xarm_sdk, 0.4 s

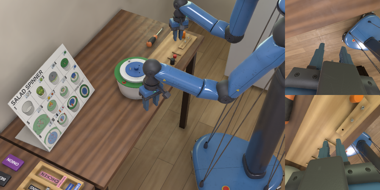R 345 -439 93, 0 1 -100, -98 -22 0, 20. L 541 117 177, 0 0 -100, -86 -51 0, 41. Base. Camera 651 1219 1458, -5 -67 -74, -100 6 0
right.set_servo_cartesian([344.8, -438.6, 93.1, -179.9, 0.4, -77.3])
right.set_gripper_position(179)
left.set_servo_cartesian([540.6, 117.4, 176.8, -179.8, -0.1, -59.4])
left.set_gripper_position(370)
base.move(0.0, 0.0, 0.0)

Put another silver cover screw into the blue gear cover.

right.set_servo_cartesian([291.4, -491.7, 62.2, -180.3, -0.2, -92.8])
left.set_servo_cartesian([540.8, 117.1, 176.7, -179.8, -0.1, -59.4])
base.move(-0.1, 0.1, 0.0)
